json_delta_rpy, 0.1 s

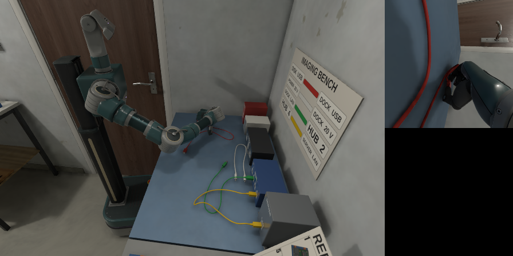R 560 96 822, 33 64 -69, -89 46 0, 5, tips 17 32 106, 18 61 108, 7 43 74, -10 40 66, -22 39 59. Base. Camera 385 -920 1509, 7 81 -59, 100 -10 -1

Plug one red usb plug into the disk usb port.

{"arm": {"position": {"x": 0.0, "y": 0.1, "z": 1.9}, "grip": 0.00, "thumb": {"thumb_x": 0.1, "thumb_y": 1.8, "thumb_z": -0.6}, "index": {"index_x": 0.4, "index_y": -1.5, "index_z": -1.0}}}
